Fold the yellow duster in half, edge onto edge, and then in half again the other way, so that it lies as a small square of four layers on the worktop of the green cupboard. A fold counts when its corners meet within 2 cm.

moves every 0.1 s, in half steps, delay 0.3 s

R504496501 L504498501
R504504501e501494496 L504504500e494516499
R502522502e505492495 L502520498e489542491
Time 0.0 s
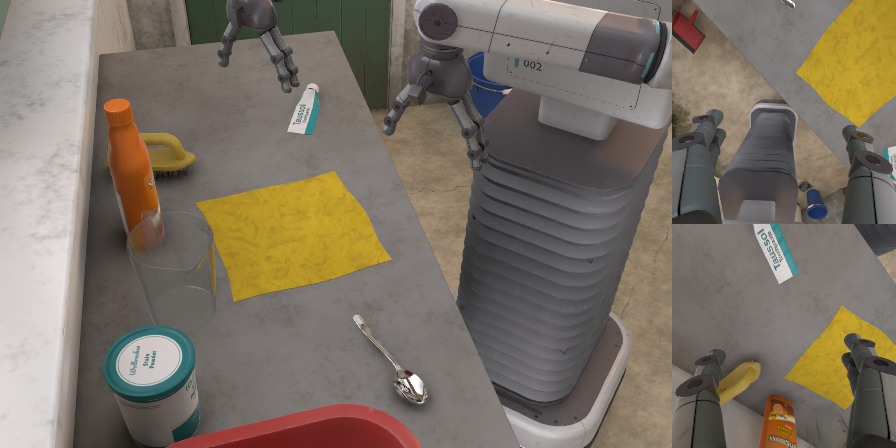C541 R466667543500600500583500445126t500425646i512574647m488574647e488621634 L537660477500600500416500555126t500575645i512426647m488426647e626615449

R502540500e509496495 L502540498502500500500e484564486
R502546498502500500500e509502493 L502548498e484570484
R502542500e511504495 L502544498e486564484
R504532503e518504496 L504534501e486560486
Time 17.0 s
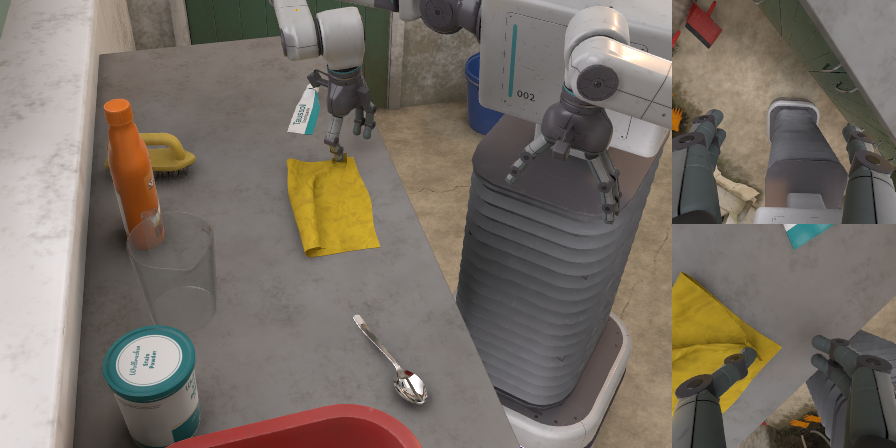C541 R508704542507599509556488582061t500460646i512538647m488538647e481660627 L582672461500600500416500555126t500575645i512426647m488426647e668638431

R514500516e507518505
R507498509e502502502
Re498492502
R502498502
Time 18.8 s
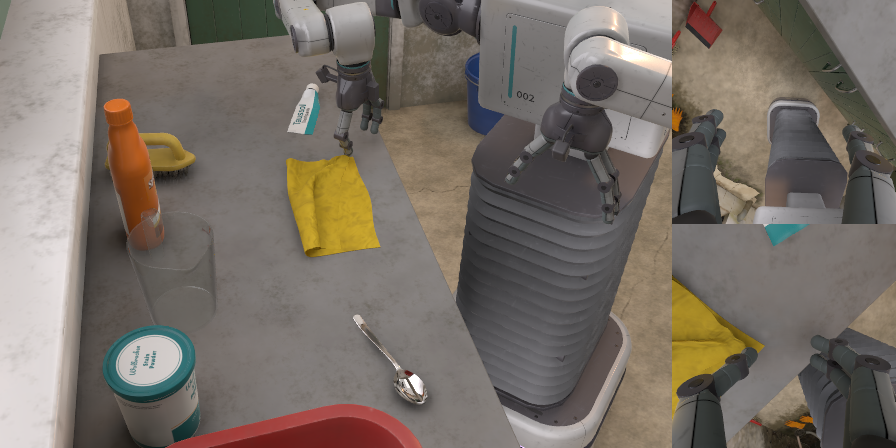C541 R511701544506599510552488584054t500464646i512535647m488535647e481652626 L582672461500600500416500555126t500575645i512426647m488426647e668638431

R485470411494456501500t500514497i500490498m500490498
R484476391494446501500t500503500i500498500m500498500
R483486381492442501500t500498501e502434383
R481494377492440499500i500503501m500503501
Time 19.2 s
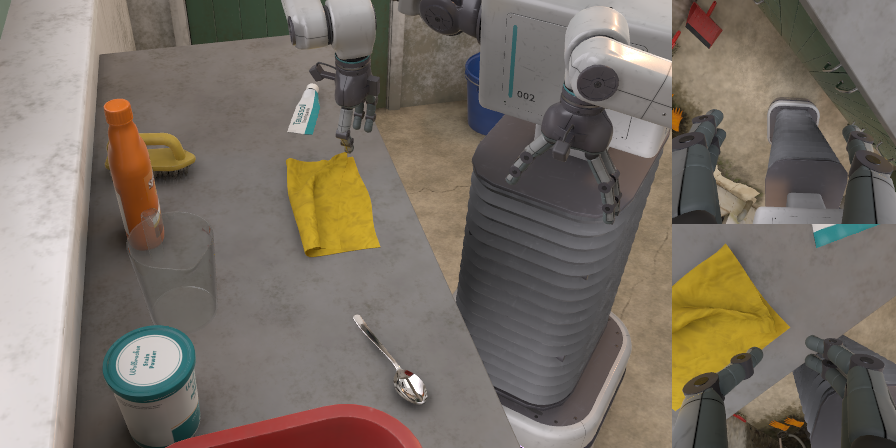C541 R509695531503600510533490594044t500469645i512530646m488530646e481623612 L582672461500600500416500555126t500575645i512426647m488426647e668638431

R479502384492442499500e499486391
R480506386492444499500e499500395
R480514390494446499500e500510399
R483520409494454499500
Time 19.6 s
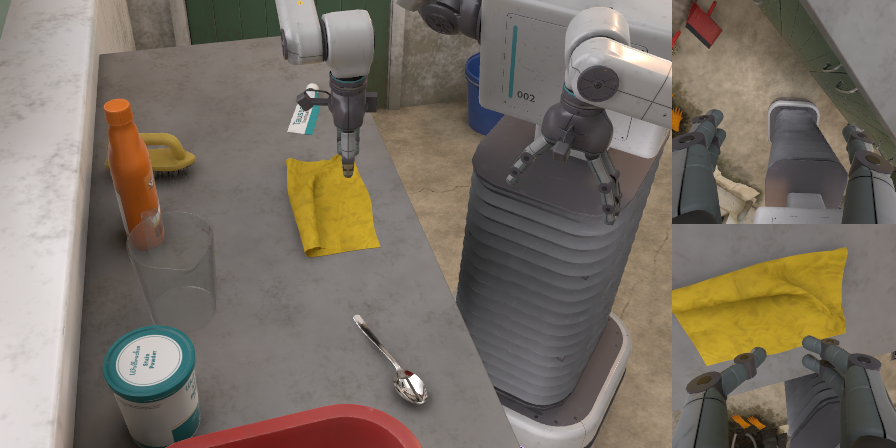C541 R505693505500600506491494599041t500471645i512528646m488528646e482613588 L582672460500600500416500555126t500575645i512426647m488426647e668638431

R488526435494466499500
R492522465496480500500
R494510487
hold
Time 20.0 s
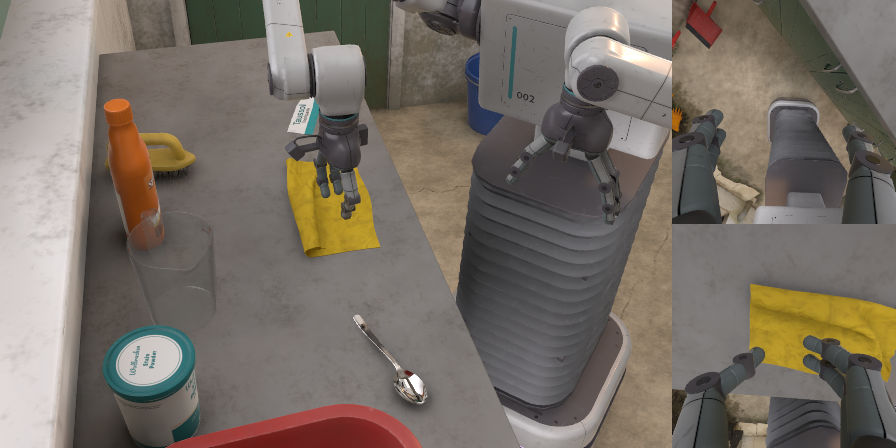C541 R501696483500600502455498589042t500470646i512529646m488529646e482615570 L582672460500600500416500555126t500575645i512426647m488426647e668638431

hold
hold
hold
R502514500500506500500
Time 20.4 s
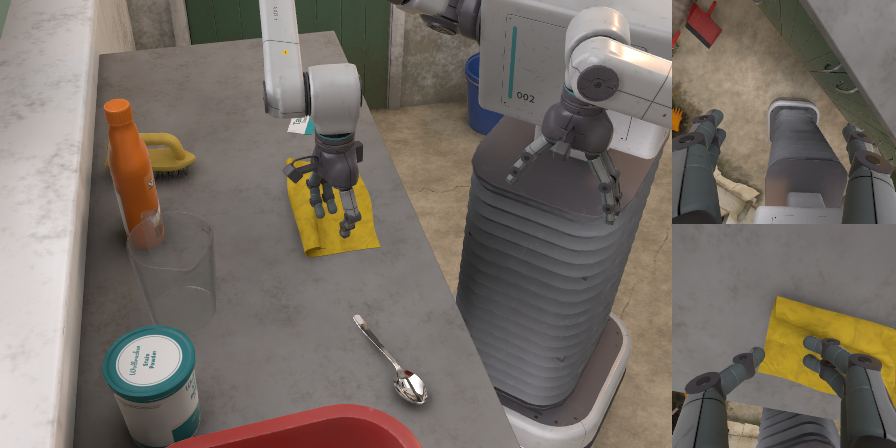C541 R500699479499600501450499587042t500470646i512529646m488529647e482615568 L582672461500600500416500555126t500575645i512426647m488426647e668638431

R504530500500510500500
R504536500500508500500
R502530502
R502520502
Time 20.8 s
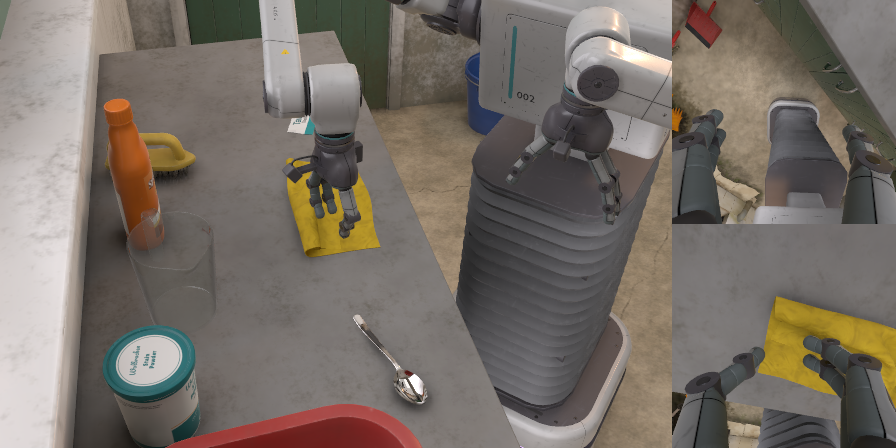C541 R500701479499600501453499588042t500470646i512529646m488529647e482616567 L582672461500600500416500555126t500575645i512426647m488426647e668638431

R502512502
hold
hold
hold
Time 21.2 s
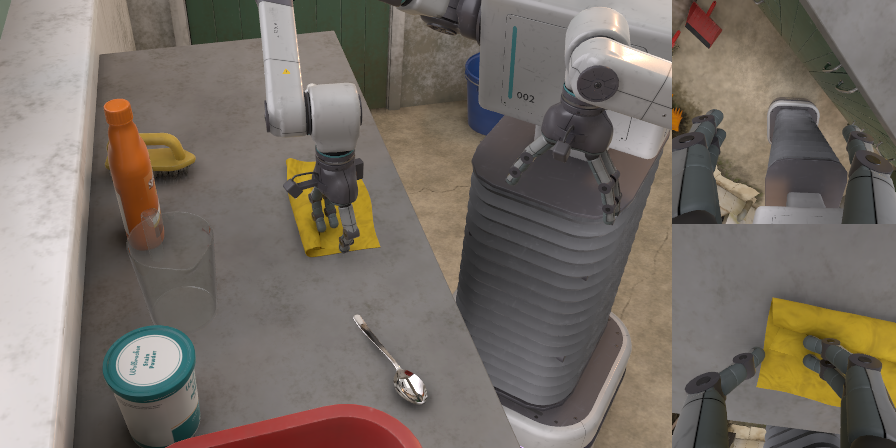C541 R500707479500600501455499589042t500470646i512529646m488529647e482618566 L582672461500600500416500555126t500575645i512426647m488426647e668638431

R500496504t500505500i500495500m500495500
R499496506
R499498508t500505500i500495500m500495500
R499498508t500505500i500495500m500495500
R499498506t500505500i500495500m500495500
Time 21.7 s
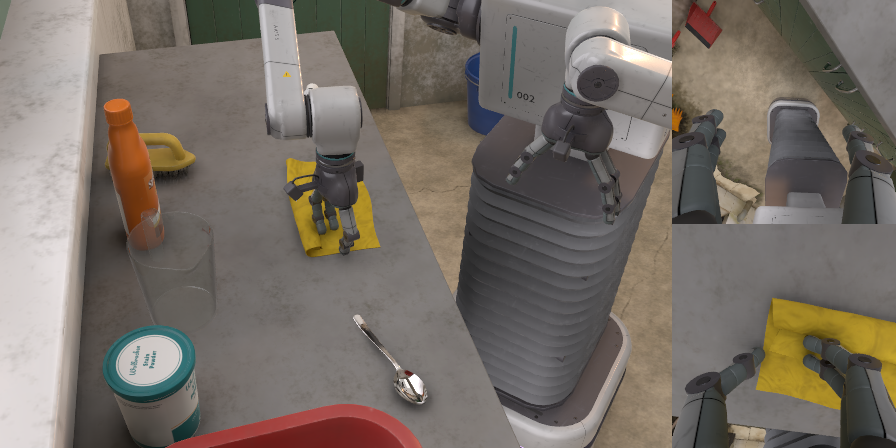C541 R500708479500600501455499589037t500472646i512527647m488527647e482618566 L582672461500600500416500555126t500575645i512426647m488426647e668638431

R499496506t500505500i500495500m500495500
R499496508t500505500i500495500m500495500
R497498508t500505500i500495500m500495500
R497498508t500505500i500495500m500495500
